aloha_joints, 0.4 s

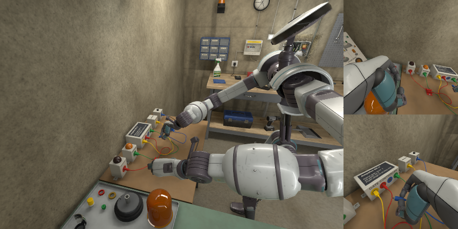R joints 63 6 -73 89 8 -104 142, 719 150 80, 44 29 -85, 41 -91 -10, 0, tips 25 42 133, 27 69 135, 9 56 79. L joints 72 99 -80 107 115 -21 23, 571 550 230, 22 -61 -76, -94 -35 0, 12, tips 24 -36 133, 26 -81 136, 9 -55 93. Torso joints 548. Base. Camera 388 1070 803, 24 -84 -49, -96 -27 -1
[1.255, 1.725, -1.391, 1.872, 2.007, -0.360, 0.398, 0.10, 0.024, -0.036, 0.133, 0.026, -0.081, 0.136, 0.009, -0.055, 0.093, 1.108, 0.109, -1.269, 1.552, 0.143, -1.815, 2.480, 0.00, 0.025, 0.042, 0.133, 0.027, 0.069, 0.135, 0.009, 0.056, 0.079, 0.548, 0.000, 0.000, 0.000]

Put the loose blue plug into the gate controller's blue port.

[1.256, 1.725, -1.392, 1.871, 2.009, -0.360, 0.396, 0.10, 0.024, -0.036, 0.133, 0.026, -0.081, 0.136, 0.009, -0.055, 0.093, 1.093, 0.046, -1.186, 1.348, 0.110, -1.886, 2.648, 0.00, 0.026, 0.055, 0.127, 0.029, 0.057, 0.129, 0.009, 0.056, 0.079, 0.548, 0.000, 0.000, 0.000]
